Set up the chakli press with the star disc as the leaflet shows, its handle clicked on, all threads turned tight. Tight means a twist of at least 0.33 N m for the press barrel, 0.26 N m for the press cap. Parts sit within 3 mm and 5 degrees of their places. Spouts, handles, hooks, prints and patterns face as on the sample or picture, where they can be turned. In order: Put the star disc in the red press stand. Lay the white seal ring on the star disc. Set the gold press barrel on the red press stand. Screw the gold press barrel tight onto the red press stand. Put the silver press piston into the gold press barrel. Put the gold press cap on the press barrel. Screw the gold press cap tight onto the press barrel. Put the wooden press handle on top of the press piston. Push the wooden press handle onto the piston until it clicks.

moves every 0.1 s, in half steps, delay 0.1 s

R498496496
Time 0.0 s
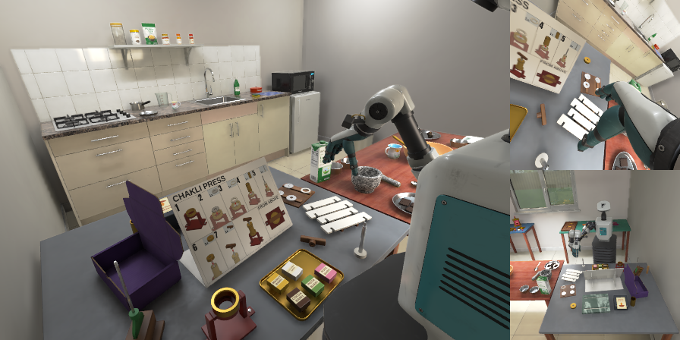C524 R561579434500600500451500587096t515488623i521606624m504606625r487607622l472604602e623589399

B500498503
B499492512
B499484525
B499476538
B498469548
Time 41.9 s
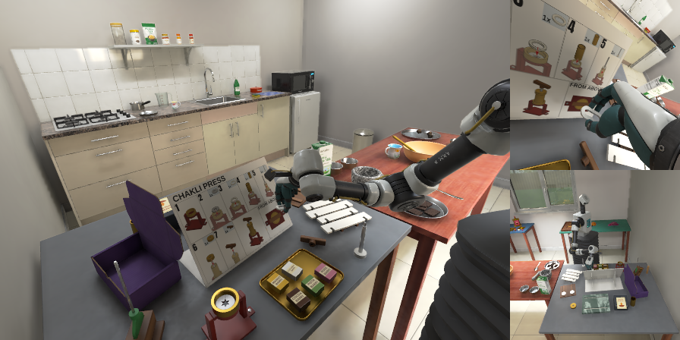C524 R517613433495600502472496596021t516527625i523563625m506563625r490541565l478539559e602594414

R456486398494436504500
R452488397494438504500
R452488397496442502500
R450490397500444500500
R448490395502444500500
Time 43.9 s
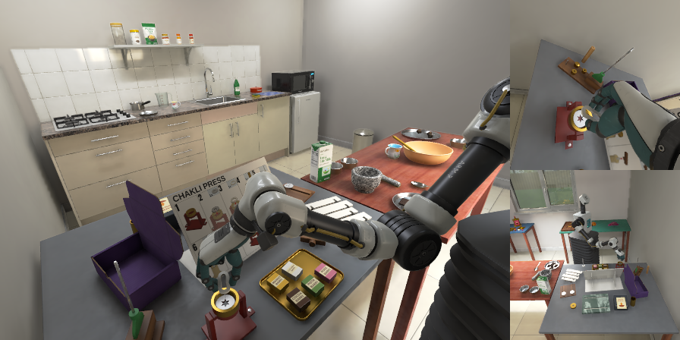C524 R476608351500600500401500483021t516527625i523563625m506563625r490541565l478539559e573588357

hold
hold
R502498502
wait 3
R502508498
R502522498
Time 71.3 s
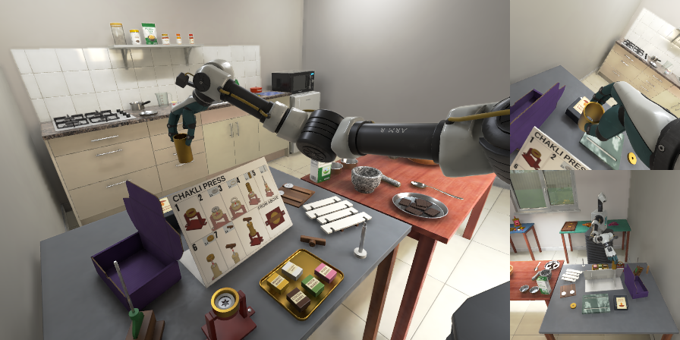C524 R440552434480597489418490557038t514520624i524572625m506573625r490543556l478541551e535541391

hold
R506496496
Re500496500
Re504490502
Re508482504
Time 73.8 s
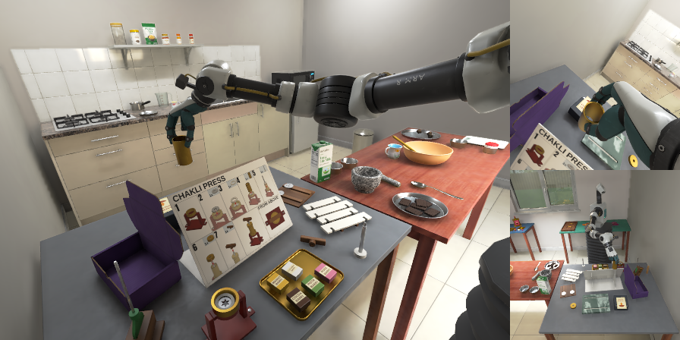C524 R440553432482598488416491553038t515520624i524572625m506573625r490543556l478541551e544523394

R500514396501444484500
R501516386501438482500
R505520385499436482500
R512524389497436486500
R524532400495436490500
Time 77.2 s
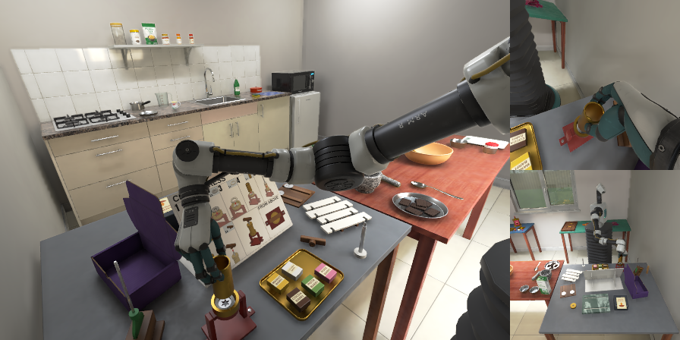C524 R475597352532594493485498401038t514520624i524573625m506573626r490543556l478541551e539551373

R504528498
R504524498
R504518498
R502512498
hold
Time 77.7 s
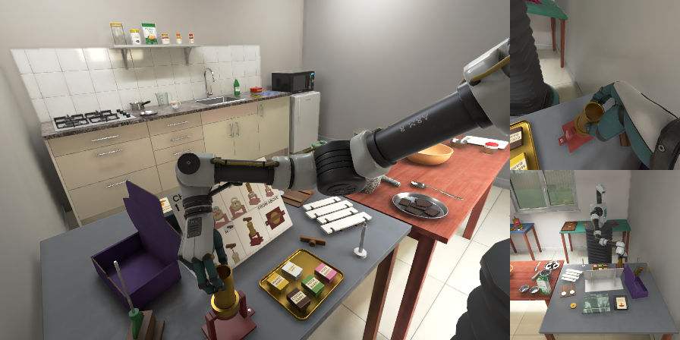C524 R475604352531595492485497401038t514520624i524573625m506573626r490543556l478541551e539553371

hold
R502498500
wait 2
R502498500502520502500
R502498502502544502500
R502498504500566500500
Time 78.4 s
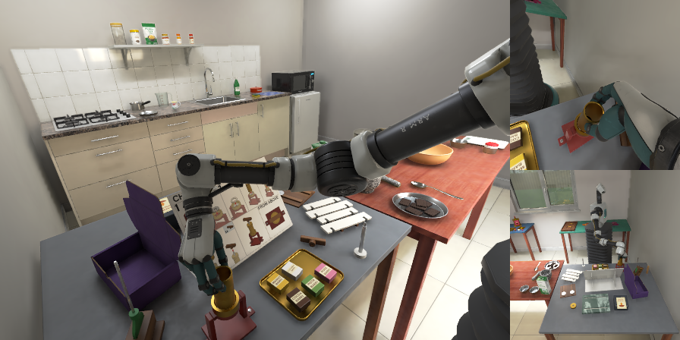C524 R475605352530595491482497402038t515520624i524573625m506573626r490543556l478541551e541553372

R504498506498578500500
R504498506500582500500
R504498504500582500500t503525494m499487496
R504498502500576500500
R504498502500568500500
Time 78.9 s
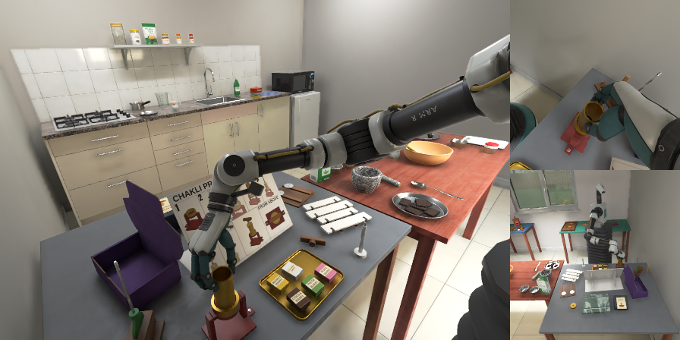C524 R475605352520595476428497430038t515521624i524573625m506574626r490543556l478541551e559544392

R504498502500562500500
R504498500500560500500
R504498500500558500500
R504498498500558500500t500525493
R504498498500560500500
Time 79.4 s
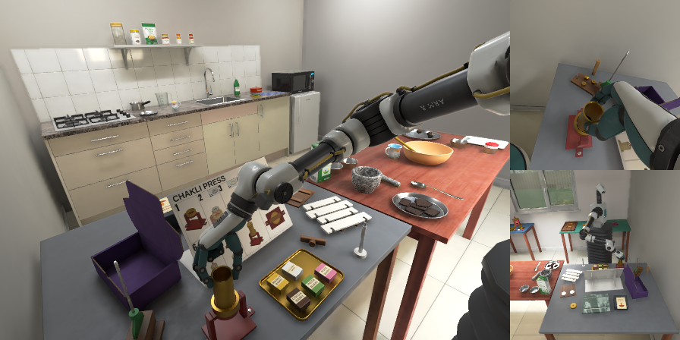C524 R476605352505595469403497476038t517520624i524573625m506573626r490543556l478541551e570536399

R504496498500564502500
R504496498500572502500
R504496498500578500500
R504496498500582500500
R502496496500582500500
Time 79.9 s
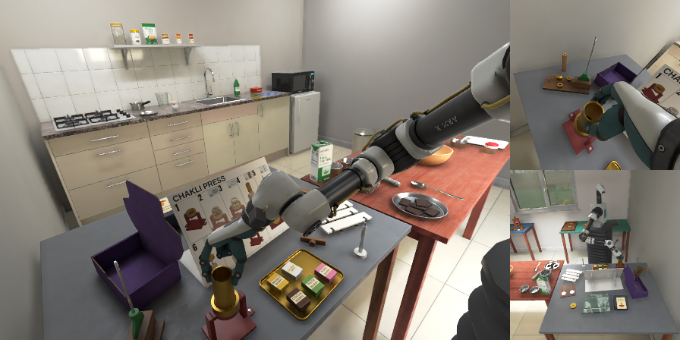C524 R476605352489595470403496525038t516520624i524573625m506573626r490543556l478541551e580554389

R502496498500582500500
R502496498502582500500
R502496496502582500500
R502496496502582500500
R502496496500582500500
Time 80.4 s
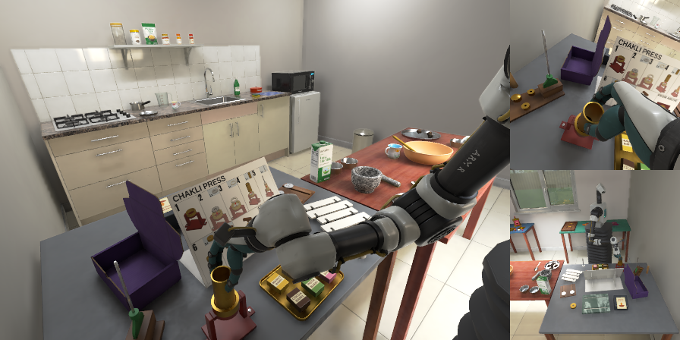C524 R476605352471595486448497585038t515519624i524572625m506572626r490543556l478541551e580577357

R502494496500582500500
R502494496502574500500
R502494496502564498500
R502494498502542500500
R502494498500518500500
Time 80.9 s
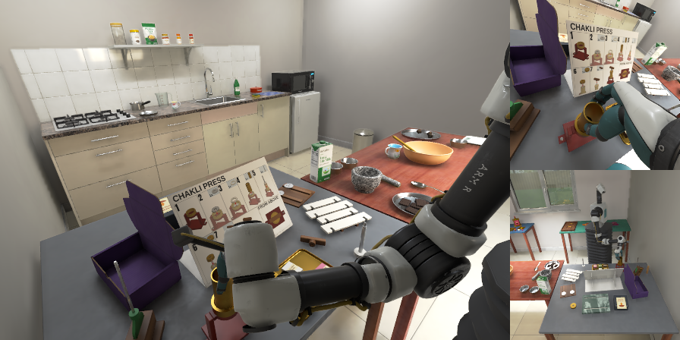C524 R476605352468595504505497600038t515519624i524572625m505572626r490543556l478541551e566580334

R502494500
hold
hold
R502496500500498500500t501516497i499493499m501493498
R502496500500494500500t500503500i500499500m500499500
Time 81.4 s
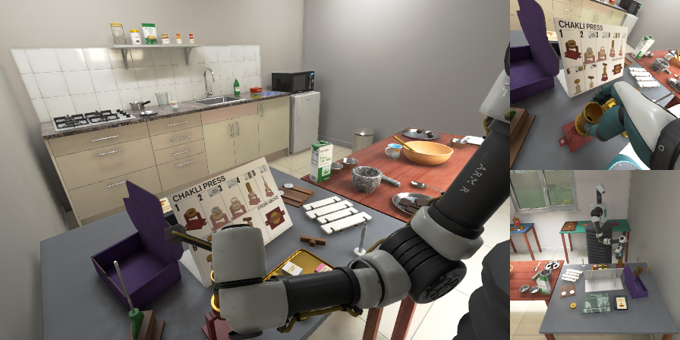C524 R476605352469595508518497598038t514519624i524572625m505573626r490543556l478541551e563580333

R502496500500482498500t500498500i500502500m500502500
R502496502500464494500t500497500i500504500m500504500
R500496502499440490500t500493500i500508500m500508500r500499501l500499501
R500498504501420486500t500493500m500508500r500499504l501498503
R498498502503400484500t500496500m500505500l501498505
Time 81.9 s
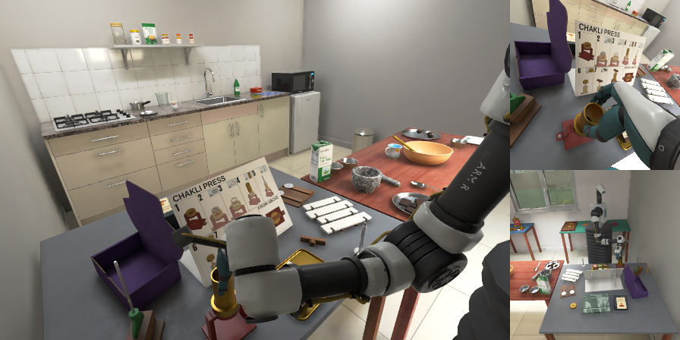C524 R476605352473596499488497599050t514514625i524578626m506579626r490542557l478541551e568580338

R498496502505390486500t501499500r500499507
R496496500509384487500t501501500
R498496498511382489500m501499500r500499505l500500502
R496496496514382491500t500501500r500500502l500500502
R498496494514384493500r500500502
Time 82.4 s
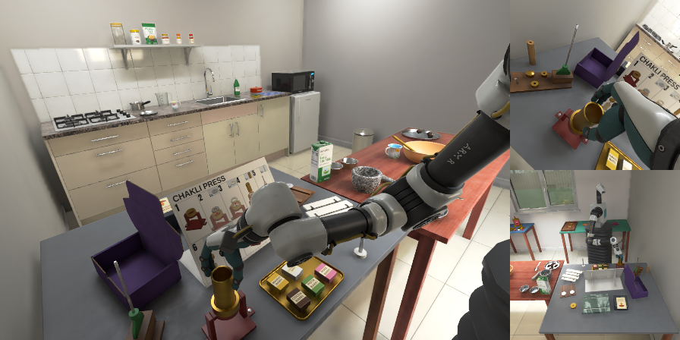C524 R476605352492599490413498548055t515512624i524581625m506582626r490540565l479539557e577572367

R498498494514388495500l500500502
R498498494514392497500
R498498496510402501500
R498496496506412504500l501500501
R500496498504418502500
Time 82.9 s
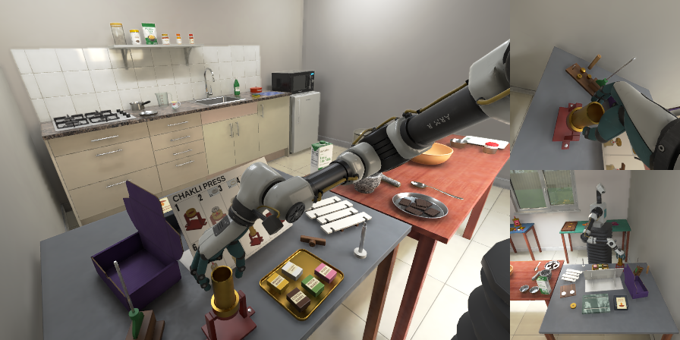C524 R476605352500600498408499461054t515512625i524581625m506581626r490541566l478539559e573550391

R500496498504422502500
R498498500502422500500
R500498500500422500500
R500496498500414500500
R502496496500408500500
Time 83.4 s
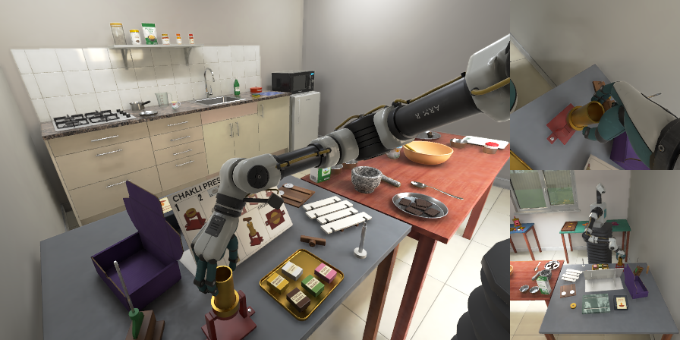C524 R476605352500600500452500412054t515512625i524581625m506581626r490541566l479539559e563543393

R500496494500400500500
R502498496500394500500
R502498496500398498500
R502496496502414498500
R502496496502440498500
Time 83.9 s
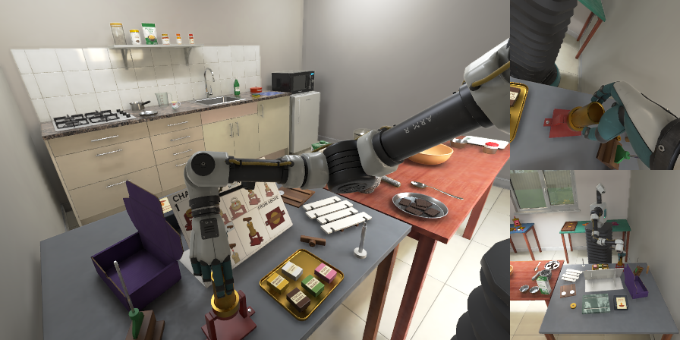C524 R476605352499600499532499405054t515512625i524581625m507581626r490541566l479539559e546554375

hold
R504498500502492500500
R504496502
hold
Rt500505500i500495500m500494500
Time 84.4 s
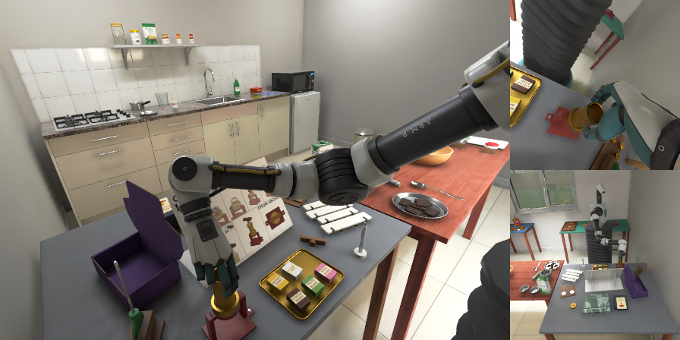C524 R476605352500600500550500413054t515512625i524581625m506581626r490541566l479539559e539555367

hold
R502498498500502500500t500505500i500495500m500494500
R502498498500508500500t500504500i500495500m500494500
R502496500500518500500t500504500i500495500m500494500
R502496500500538500500t500499500i500495500m500499499
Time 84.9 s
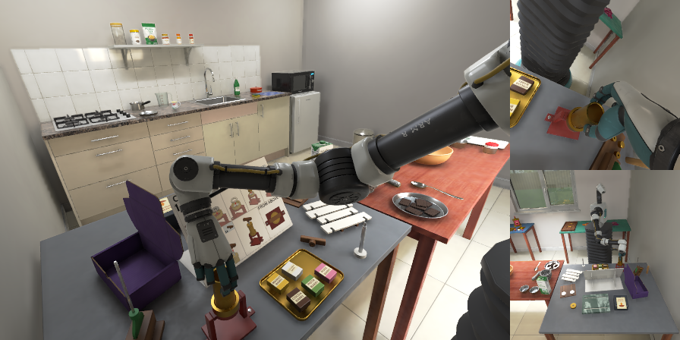C524 R476605351500600500547500412042t515517625i524575626m507574626r490541566l479539559e539555367

R502496502500558500500t500503500i500498500m500497499
R502498502500582500500t501511498i499495499m499493497r500500498l500500498
R502498502500600500500t501519496i499491498m499489497r500500497
R502496502500604502500t502520495i498489497m499488496l501500497
R502496500500598502500t501518496r500500497l501501497
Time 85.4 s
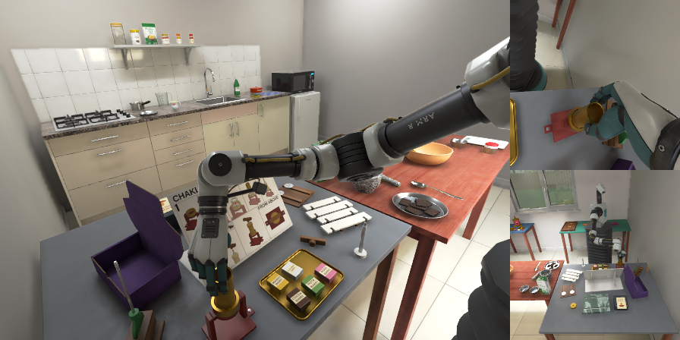C524 R476605352500600500496500400039t515519624i524574626m506574626r490541565l479539558e552551382

R502496500500592502500m500487496r500500497
R502496500500586500500l500500498
R502496498500582500500r500500497l500500498
R500496498498580502500
R502496498500580502500i499489498r500501497l500501498
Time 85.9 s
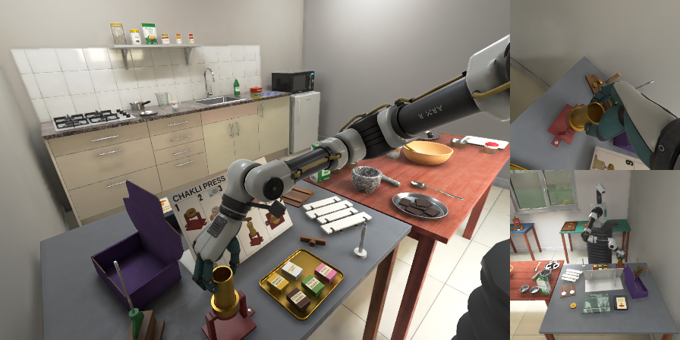C524 R476605352501600500424501435039t515520624i524574625m506574625r490540560l479540554e566543395

R502496500500582502500
R500496498500590500500
R500496498500602500500r500501498l500501498
R500496498502612500500
R500496500502616500500
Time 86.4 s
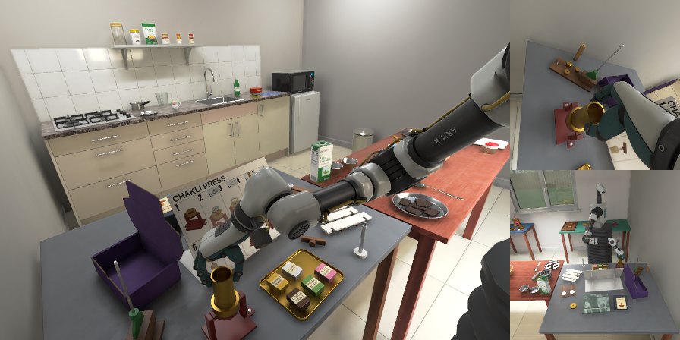C524 R476605352500600499400500506039t515519624i524573625m506573625r490542557l478541552e575560382

R500496500502618500500m500489497r499501499
R500496500502616500500
R502496498502616500500
R502496500502618500500
R502496500502606500500
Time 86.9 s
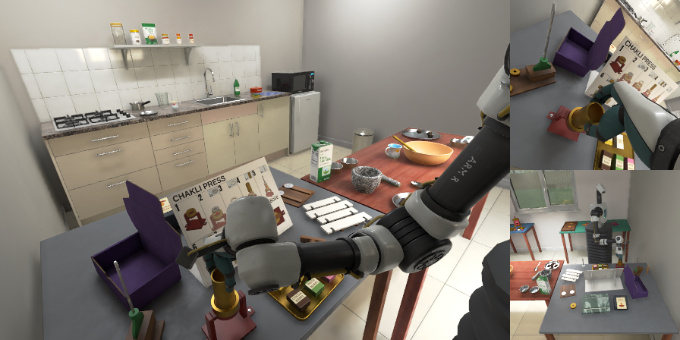C524 R476605352499600499450500587039t515519624i524573625m507573625r490543556l478541551e567578346

R500496500502584500500
R500496500500554500500
R502494500500526500500
hold
hold
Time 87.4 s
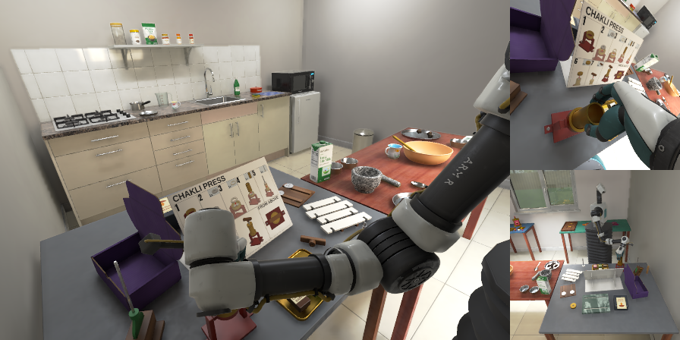C524 R476605352499600500500500600039t514519624i524572625m507573625r490543556l478541551e554576335

hold
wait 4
R500494500500498500500t501511498i499495499m499494498
R500494500500494500500t500501500i500499500m500499500
R502494498500482500500t500498500i500502500m500502500
R502494498500464500500t500497500i500504500m501504500
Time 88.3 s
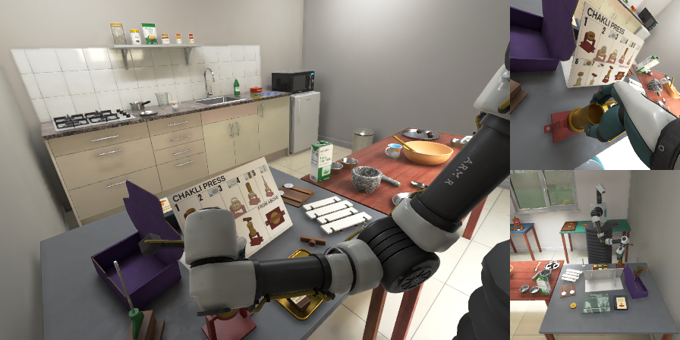C524 R475605352500600500497500600041t514517624i524573625m506573626r490543556l478541551e554576335

R502496498500430500500t500494500i500508500m500508500r500499502l500499501
R502498500500402500500t501495500l500499503
R504498500500384500500t501498500r500498506l501498507
R502496500500380502500m500501500r500499504
R502496498500378502500l500500503
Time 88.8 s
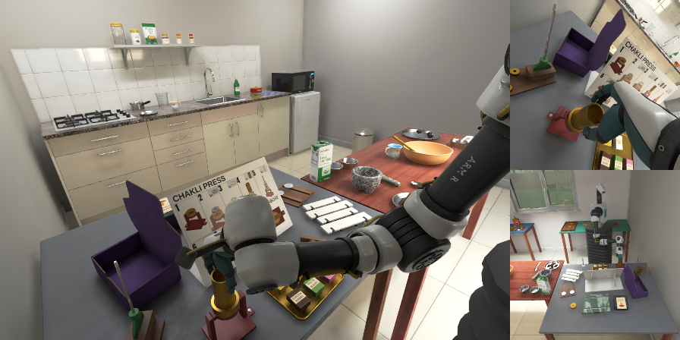C524 R475605352500600500441500581054t514512624i524580625m507581626r490541559l478540554e567578346

R502496498500378502500r500500502l500500502
R502498496500378500500l500500502
R502498496500382500500r500500502
R500498496498394500500r500500502
R500496496498410500500r500500502l501500501
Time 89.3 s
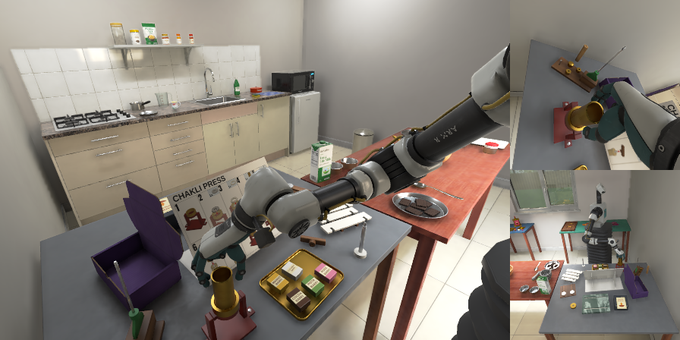C524 R476605352499600501402500482053t515512624i524581625m507581626r490541564l478539559e575560383

R500496498498418498500r500500502
R500498500500422498500
R498496500500422500500
R498496498498422500500
R498496498498418500500
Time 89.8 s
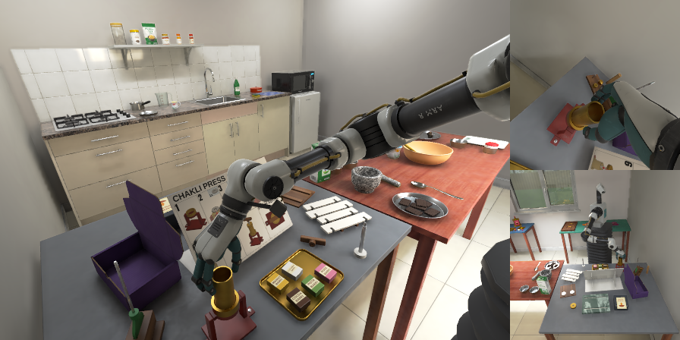C524 R476605352499600501435500424053t515512624i524581625m507581626r490541566l479539560e566543395

R500496498500412500500
R500496498500404500500
R500496496500396500500
R502498496500392498500
R502496496502404498500
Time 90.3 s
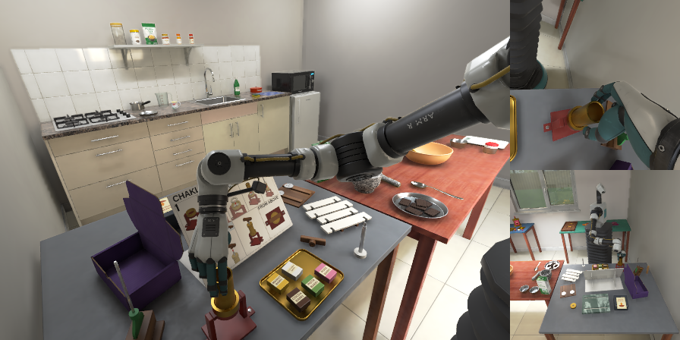C524 R475605352499600499509500400053t515512624i524581625m507581626r490541566l479539560e552551382

R502496496502426498500
R502496498502458500500
hold
hold
hold
